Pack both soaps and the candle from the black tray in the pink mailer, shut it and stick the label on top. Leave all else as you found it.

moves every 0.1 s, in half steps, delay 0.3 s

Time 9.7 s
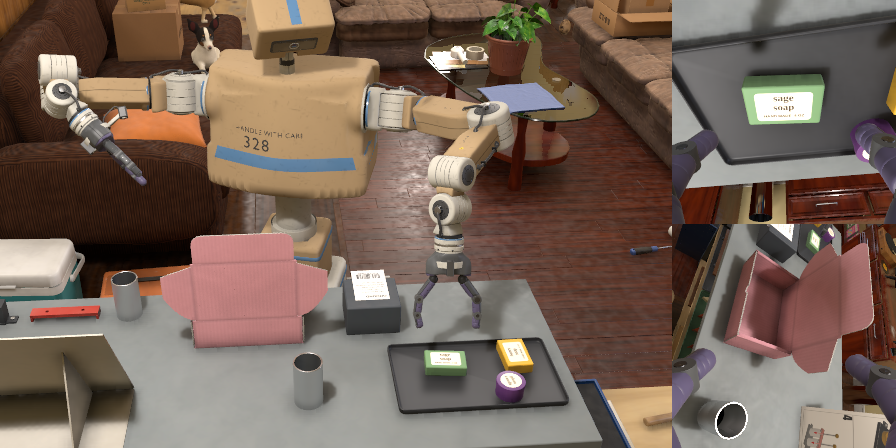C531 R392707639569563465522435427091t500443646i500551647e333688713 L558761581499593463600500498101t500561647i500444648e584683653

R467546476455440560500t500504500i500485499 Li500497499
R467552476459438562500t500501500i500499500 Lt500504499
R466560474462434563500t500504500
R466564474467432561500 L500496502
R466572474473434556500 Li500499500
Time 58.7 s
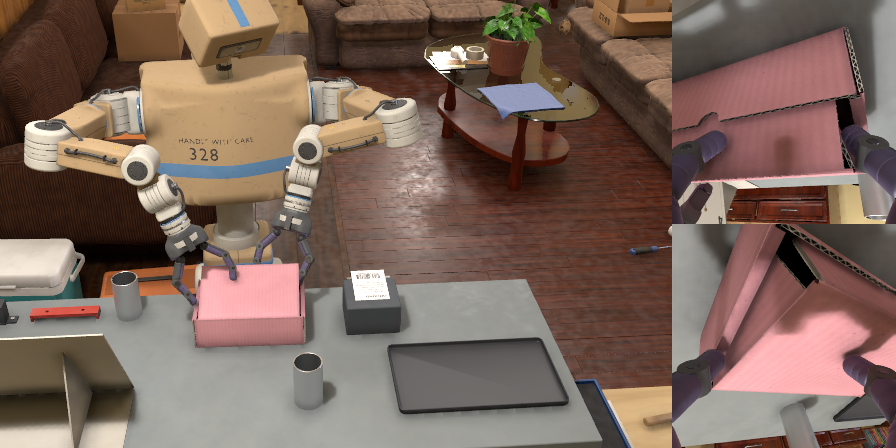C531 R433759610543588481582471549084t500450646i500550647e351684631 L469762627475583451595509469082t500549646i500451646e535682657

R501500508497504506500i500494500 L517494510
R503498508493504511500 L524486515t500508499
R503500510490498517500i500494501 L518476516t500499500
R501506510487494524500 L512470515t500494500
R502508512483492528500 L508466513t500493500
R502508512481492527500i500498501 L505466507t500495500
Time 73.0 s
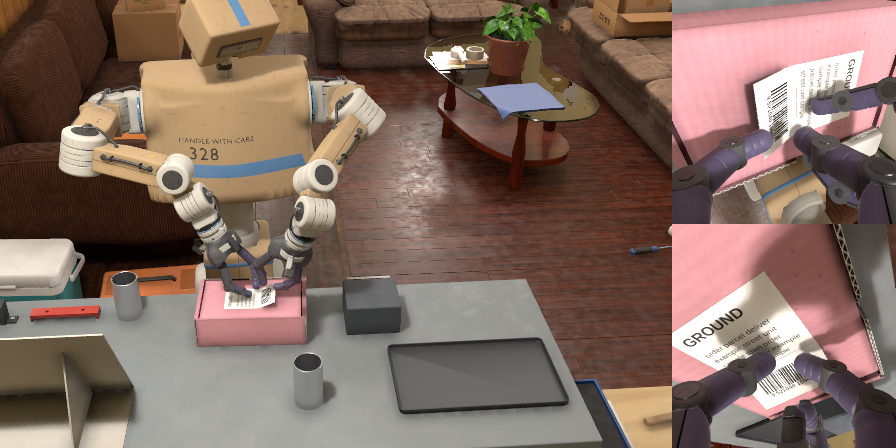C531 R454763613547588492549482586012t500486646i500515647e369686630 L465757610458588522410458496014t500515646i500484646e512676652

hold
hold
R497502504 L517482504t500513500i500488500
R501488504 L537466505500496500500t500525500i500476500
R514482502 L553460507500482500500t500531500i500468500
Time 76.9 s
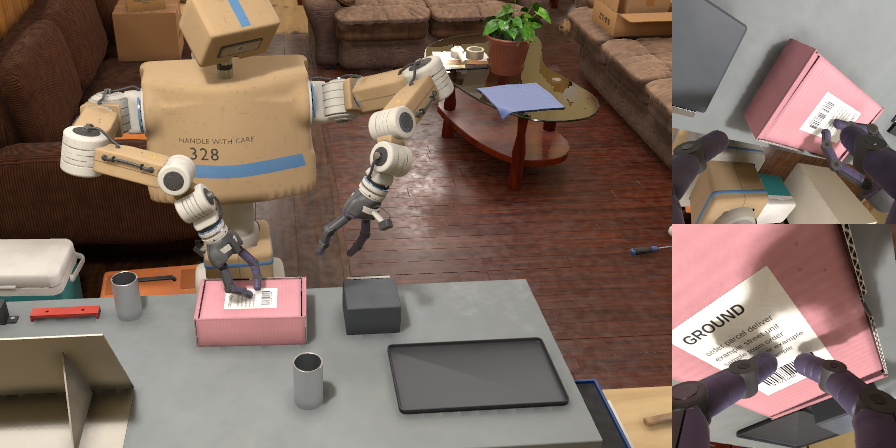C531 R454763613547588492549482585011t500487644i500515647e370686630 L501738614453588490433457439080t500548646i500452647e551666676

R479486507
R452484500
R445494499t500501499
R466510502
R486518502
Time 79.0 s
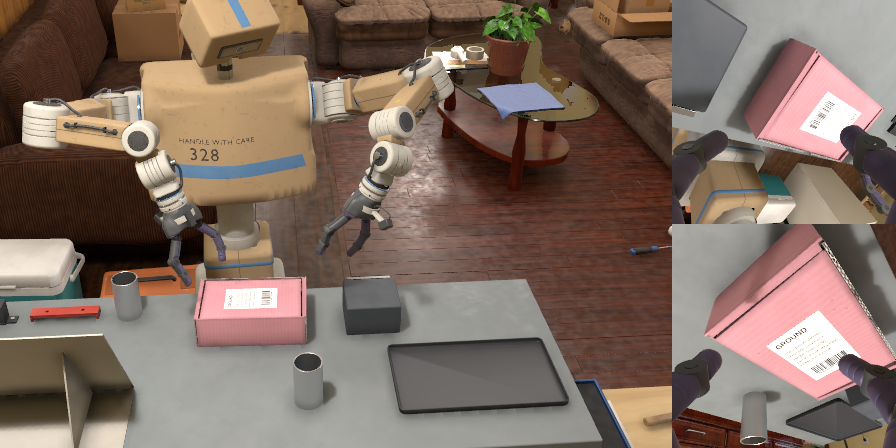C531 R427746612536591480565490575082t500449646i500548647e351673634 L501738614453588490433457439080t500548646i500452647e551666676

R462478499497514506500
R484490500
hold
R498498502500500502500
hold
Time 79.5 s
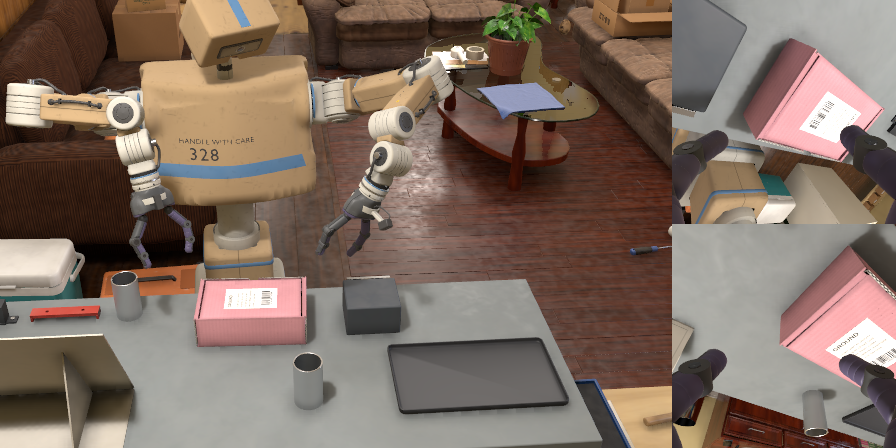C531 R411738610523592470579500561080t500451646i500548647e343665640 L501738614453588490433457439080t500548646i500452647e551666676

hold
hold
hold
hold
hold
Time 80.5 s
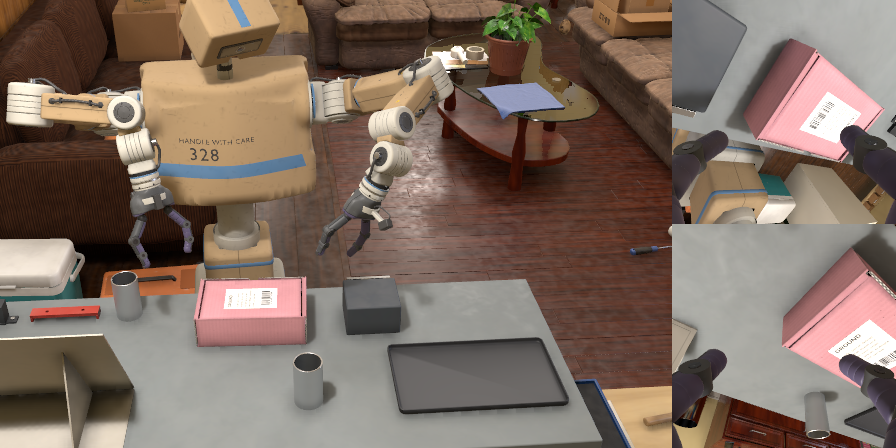C531 R410738610522593470579501561080t500451646i500548647e343665640 L501738614453588490433457439080t500548646i500452647e551666676

done
